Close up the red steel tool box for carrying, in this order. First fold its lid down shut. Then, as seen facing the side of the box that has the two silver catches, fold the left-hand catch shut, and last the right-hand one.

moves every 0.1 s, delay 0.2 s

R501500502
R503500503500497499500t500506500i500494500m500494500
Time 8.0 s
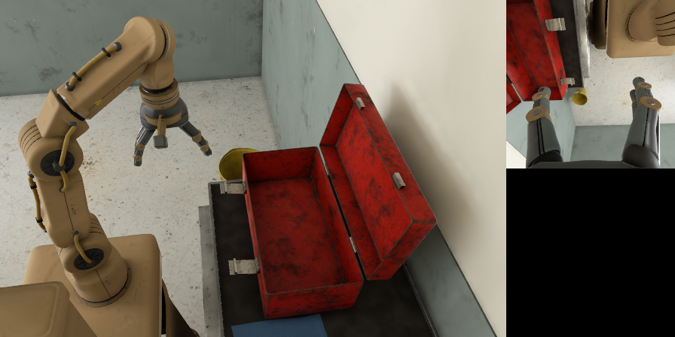C547 R465632383500600500401500486106t500437622i510562623m490562623e428605359

R506501504501492497500t500512500i500489500m500489500
R512501507501484493500t500511500i500489500m500489500
R517501511501476490500t500510499i500490499m500490499
R523502514500470487500t500507499i500490499m500490499
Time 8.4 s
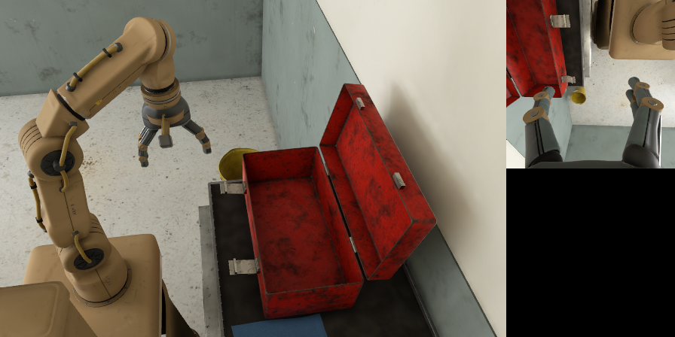C547 R468632385505600501404506473092t500447623i510553624m490553624e428605359

R528503516499466485500t500506500i500489500m500489500
R531503517497465483500t500505500i500488500m500488500
R531502517495465482500t500506500i500488500m500488500
R531502518493465482500t500507500i500488500m500488500
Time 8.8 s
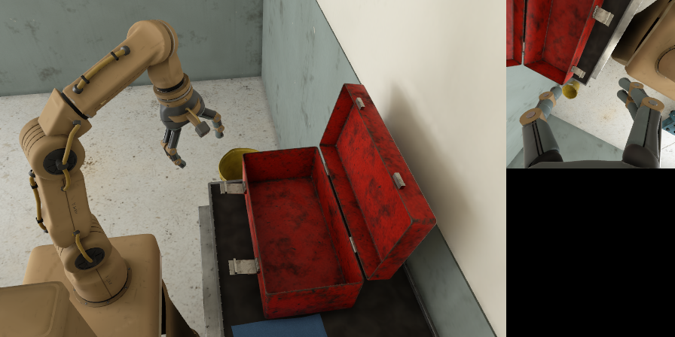C547 R482634392528596507437524426069t500455622i510539623m490539623e429605360

R531502518491466481500t500508500i500488500m500488500
R531503517489467480500t500509500i500495500m500495500
R531503517487468479500t500509500i500495500m500495500
R531503518486469479500t500509500i500497500m500497500
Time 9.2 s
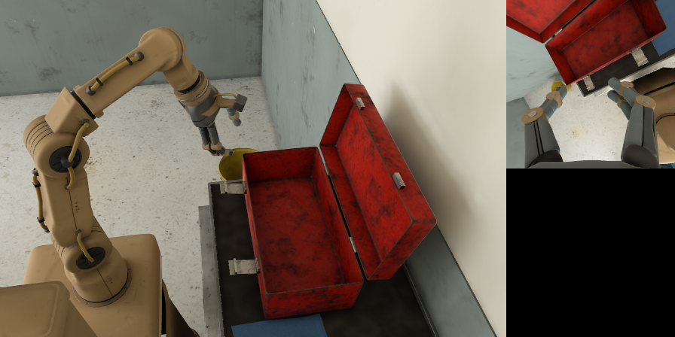C547 R494635398546588512483522404051t500463622i510528623m490528623e430605361

R531503517484470479500t500501500i500499500m500499500
R531503517482471479500t500508498i500492498m500492498
R532503517480472478500t500503500i500499500m500499500
R532503517479474477500t500505500
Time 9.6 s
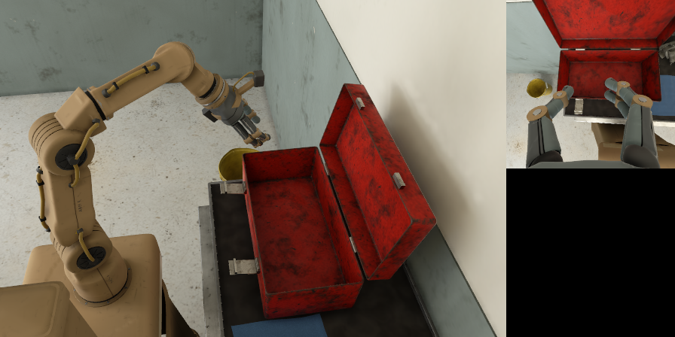C547 R510636406566573518536490407038t500471622i510523622m490523622e432605363

R531503517478476477500t500509498i500495499m500495499
R531504517476478476500t500501500i500501500m500501500
R532504517475479476500
R531504518474481476500t500497501
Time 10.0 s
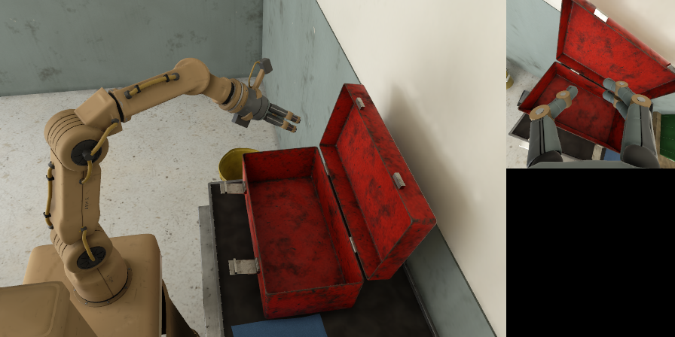C547 R522637412580557522554451432029t500478621i510521622m490521622e436607366

R532503517472483475500
R532503518472485476500
R532504518473488477500
R529503516477491480500
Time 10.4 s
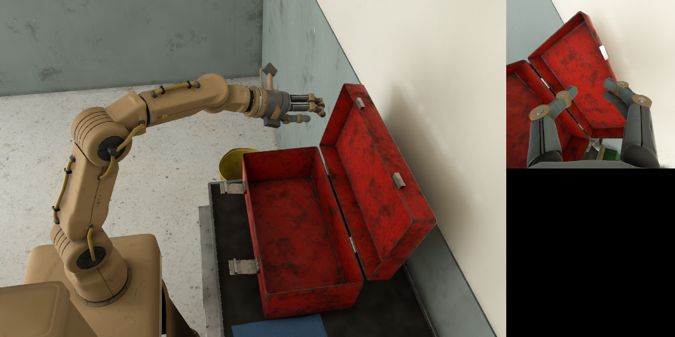C547 R538638421591534525539410480035t500475622i510524623m490524623e444611373

R525502513483494485500
R519501510489496490500
R513500507494498494500
R507499504
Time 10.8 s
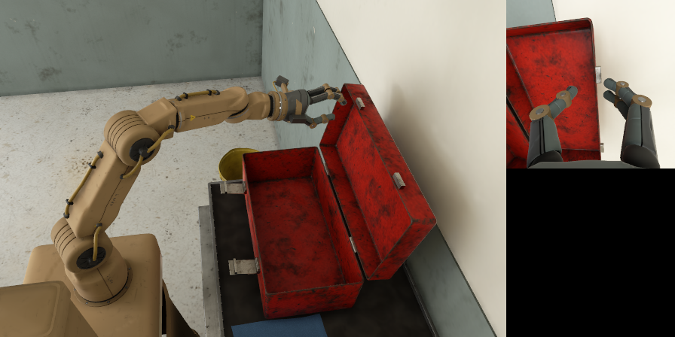C547 R548639425594522527522403503035t500475622i510524623m490524623e453618378

R503499502499500499500
hold
hold
hold
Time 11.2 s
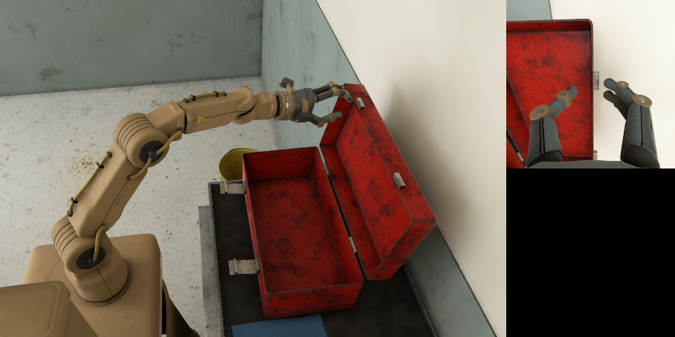C547 R550639426594521527520402506035t500475622i510524623m490524623e454620379

hold
hold
R500500502
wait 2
R502500501
R512502502
R524505503
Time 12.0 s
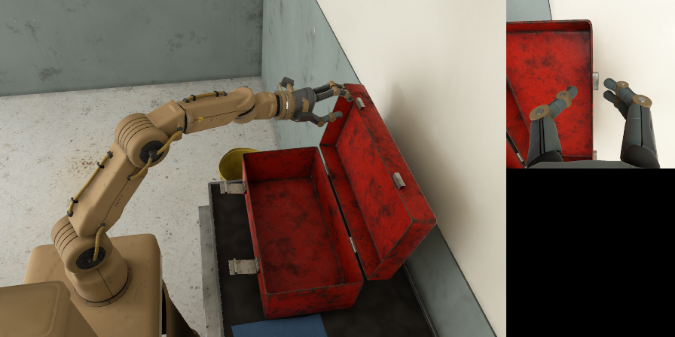C547 R551639427594521527520402506035t500475622i510524623m490524623e455621380

R530507504
R529508505
R519510504
R507511503500500500500
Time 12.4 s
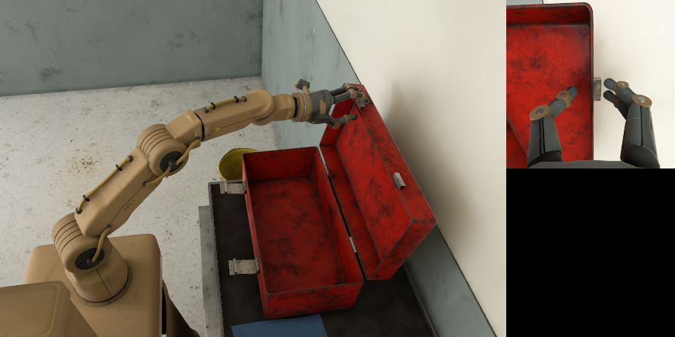C547 R563642428594521526520402506035t500475622i510524623m490524623e464633383

R493505500500501501500
R480499498500502501500
R470495497499502502500
R463494497499503503500i500499500
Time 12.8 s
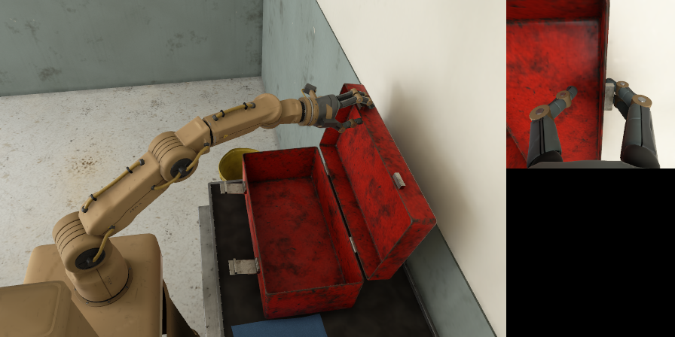C547 R560644427594522525521402505036t500475622i510526623m490524623e463631383

R458496496499504504500
R455500495499504505500i500498500
R455504495499504505500
R457508495499505504500t500498500i500500499m500502500
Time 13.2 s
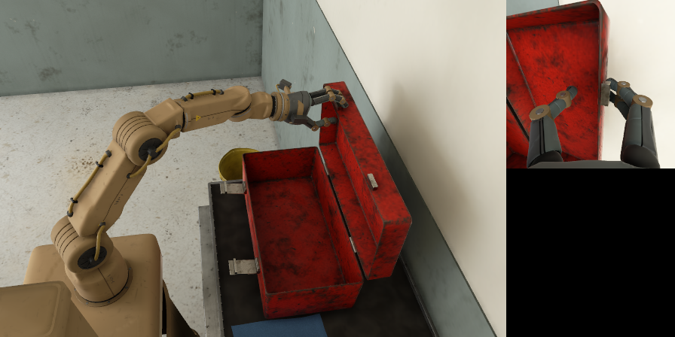C547 R542643425594528520527404505037t500475622i510526623m490525623e450617379

R460512496499505504500
R463514496499504504500t500497500i500502500m500503500
R466516496499504504500t500496500i500504500m500503500
R469517497499504504500m500503500
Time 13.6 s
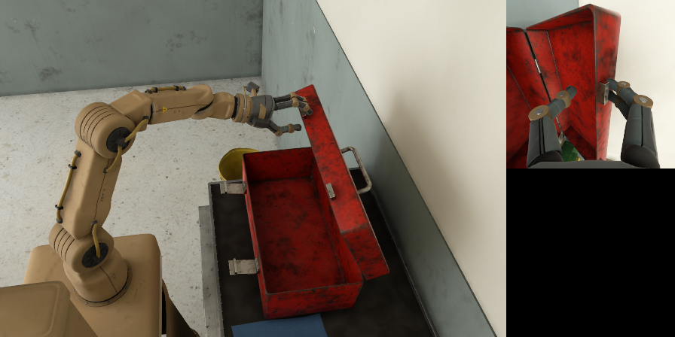C547 R524647423594532514532405504039t500473622i510526623m490527623e440611376

R473514498499506504500t500496500i500505500m500504500
R476511497499509505500i500503500
R481513498499511505500t500495500i500505500m500505500
R485516499500512504500t500498500i500502500m500503500
